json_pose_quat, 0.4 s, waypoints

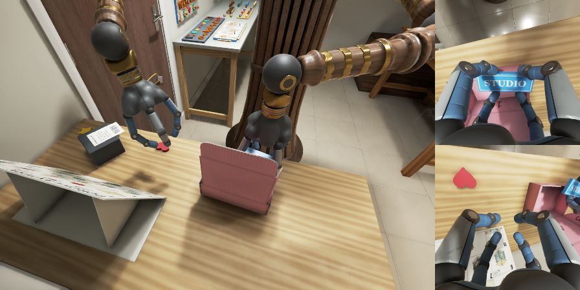R 764 -345 955, 12 35 -93, 69 64 34, 48, tips 0 -34 179, 33 0 178, 0 34 179, -34 0 179. L 714 -36 902, -1 1 -100, -54 84 1, 66, tips 0 43 178, 43 2 177, -3 -43 177, -43 -3 178. Base. Camera 1153 -66 1396, -66 -18 -73, -26 96 0
{"right": {"position": [0.764, -0.345, 0.955], "rotation": [0.011, -0.377, -0.906, -0.191], "gripper": 0.048, "thumb": [0.000, -0.034, 0.179], "index": [0.033, 0.000, 0.178], "middle": [0.000, 0.034, 0.179], "ring": [-0.034, 0.000, 0.179]}, "left": {"position": [0.714, -0.036, 0.902], "rotation": [0.002, 0.279, -0.960, -0.007], "gripper": 0.066, "thumb": [0.000, 0.043, 0.178], "index": [0.043, 0.002, 0.177], "middle": [-0.003, -0.043, 0.177], "ring": [-0.043, -0.003, 0.178]}, "base": [0.000, 0.000, 0.000]}

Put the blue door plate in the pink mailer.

{"right": {"position": [0.764, -0.345, 0.956], "thumb": [0.000, -0.033, 0.178], "ring": [-0.033, 0.000, 0.179]}, "left": {"position": [0.767, -0.093, 0.900], "rotation": [0.000, 0.341, -0.940, -0.003], "gripper": 0.051, "thumb": [0.000, 0.033, 0.175], "index": [0.030, -0.009, 0.172], "middle": [0.009, -0.030, 0.173], "ring": [-0.029, 0.009, 0.173]}}
